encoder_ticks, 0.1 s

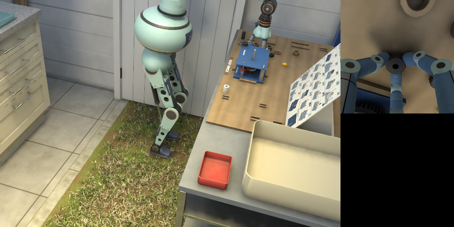R joints 5 39 105 1 31 -1, 481 -48 870, -1 0 -100, 100 -9 -1, 22, tips 0 -21 147, 17 8 146, -16 7 146. Torso joints 310. Base. Camera 460 -1946 1755, -18 79 -59, 96 27 8
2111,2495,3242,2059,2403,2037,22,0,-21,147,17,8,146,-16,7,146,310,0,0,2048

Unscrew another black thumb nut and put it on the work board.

2111,2496,3242,2059,2401,2036,7,1,-9,142,11,2,142,-10,0,142,310,0,0,2048
